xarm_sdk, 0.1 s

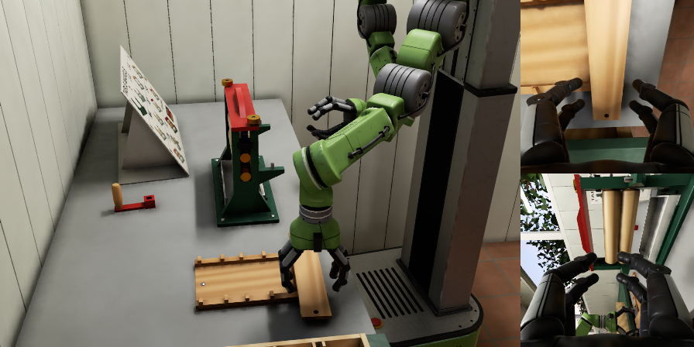R 350 72 178, 100 6 0, 0 0 -100, 28, tips 18 -22 147, 18 22 147, -18 22 147, -18 -22 147. L 495 509 48, 0 0 -100, -98 20 0, 71, tips 19 43 146, 18 -44 146, -18 -43 147, -18 44 146. Base. Camera 785 1319 763, -20 -85 -49, -97 23 -1
right.set_servo_cartesian([350.3, 71.6, 178.4, -90.0, -0.1, -86.7])
right.set_gripper_position(190)
right.move_thumb(18.4, -22.0, 146.7)
right.move_index(18.4, 22.2, 146.9)
right.move_middle(-18.4, 21.9, 147.2)
right.move_ring(-18.4, -21.8, 146.7)
left.set_servo_cartesian([495.1, 509.0, 47.7, -179.9, 0.0, -101.5])
left.set_gripper_position(478)
left.move_thumb(18.7, 43.5, 146.2)
left.move_index(18.4, -43.5, 146.5)
left.move_middle(-18.4, -43.4, 146.8)
left.move_ring(-18.4, 43.8, 146.4)
base.move(0.0, 0.0, 0.0)

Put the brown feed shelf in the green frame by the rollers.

right.set_servo_cartesian([350.5, 71.8, 178.1, -90.0, -0.1, -86.7])
right.set_gripper_position(188)
right.move_thumb(18.5, -21.5, 146.7)
right.move_index(18.4, 21.7, 146.4)
right.move_middle(-18.4, 22.0, 147.2)
right.move_ring(-18.4, -21.4, 146.7)
left.set_servo_cartesian([495.3, 509.1, 36.1, -180.0, -0.1, -101.0])
left.set_gripper_position(480)
left.move_thumb(18.6, 43.6, 146.2)
left.move_index(18.4, -43.8, 146.4)
left.move_middle(-18.4, -43.8, 146.8)
left.move_ring(-18.4, 44.2, 146.4)
